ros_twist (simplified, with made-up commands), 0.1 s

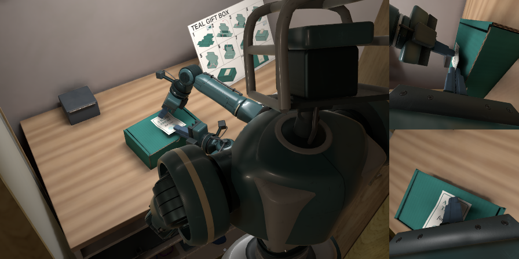R 604 78 93, 22 45 -87, 79 -60 -11, 0. L 510 55 95, 88 42 -19, -19 -5 -98, 0. Base. Camera -295 362 1000, 63 -29 -73, -42 -91 0

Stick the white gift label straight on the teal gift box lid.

right_twist: {linear: {x: 0.000, y: 0.000, z: 0.000}, angular: {x: 0.00, y: 0.00, z: 0.00}}
right_gripper: {position: 0.001}
left_twist: {linear: {x: 0.000, y: 0.000, z: 0.020}, angular: {x: 0.00, y: 0.00, z: 0.00}}
left_gripper: {position: 0.013}
cmd_vel: {linear: {x: 0.000, y: 0.000}, angular: {z: 0.00}}
